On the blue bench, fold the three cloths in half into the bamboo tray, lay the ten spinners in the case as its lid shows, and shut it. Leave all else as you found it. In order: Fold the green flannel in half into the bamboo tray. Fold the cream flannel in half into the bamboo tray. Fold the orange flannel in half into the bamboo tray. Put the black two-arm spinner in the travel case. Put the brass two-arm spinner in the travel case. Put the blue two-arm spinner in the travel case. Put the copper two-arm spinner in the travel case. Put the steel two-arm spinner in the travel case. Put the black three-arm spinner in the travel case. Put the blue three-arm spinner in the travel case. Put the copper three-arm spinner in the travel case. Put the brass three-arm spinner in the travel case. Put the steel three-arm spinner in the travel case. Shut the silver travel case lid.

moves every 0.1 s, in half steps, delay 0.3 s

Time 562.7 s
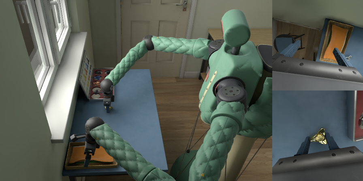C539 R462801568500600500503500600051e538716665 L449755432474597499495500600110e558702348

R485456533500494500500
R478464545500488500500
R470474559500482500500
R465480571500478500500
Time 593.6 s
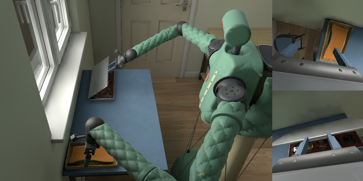C539 R458767644419559495494500600060e607709714 L449755432474597499495500600110e558702349

R520526503500500498500
R520526503500500496500
R520526503500500496500
R518524503500500496500
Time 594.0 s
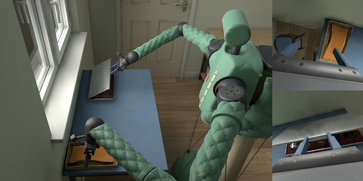C539 R461772644420560495494500600060e608710714 L449755432474597499495500600110e558702349

R518526503
R518526503500500496500
R518528503
R516528503500500496500
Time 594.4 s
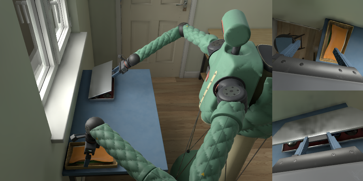C539 R465780644422562495494500600060e610712714 L449755432474597499495500600110e558702348

R514524501500500496500
R514522501e486502495
R512522502500500498500e488500496
R512518502500500496500e492508496
